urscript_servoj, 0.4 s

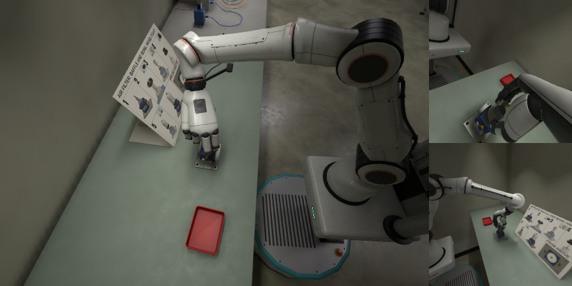R joints 21 30 81 -7 113 -166, 577 -88 114, -1 0 -100, -24 97 0, 42, tips 23 35 176, 34 98 178, 9 98 177, -14 61 80, -31 60 72. Torso joints 486. Base. Camera 543 301 722, 2 -53 -85, -100 -5 1
servoj([0.3580, 0.5213, 1.4106, -0.1217, 1.9657, -2.8978])
rq_move(176)
set_thumb([0.023, 0.035, 0.176])
set_index([0.034, 0.098, 0.178])
set_middle([0.009, 0.098, 0.177])
set_ring([-0.014, 0.061, 0.080])
set_little([-0.031, 0.060, 0.072])
set_torso([0.486])
set_base([0.000, 0.000, 0.0000])

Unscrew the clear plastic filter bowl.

servoj([0.3699, 0.5015, 1.4413, -0.0678, 1.9132, -2.8208])
rq_move(171)
set_thumb([0.023, 0.033, 0.177])
set_index([0.034, 0.099, 0.178])
set_middle([0.009, 0.099, 0.177])
set_ring([-0.015, 0.061, 0.079])
set_base([0.000, 0.000, 0.0002])
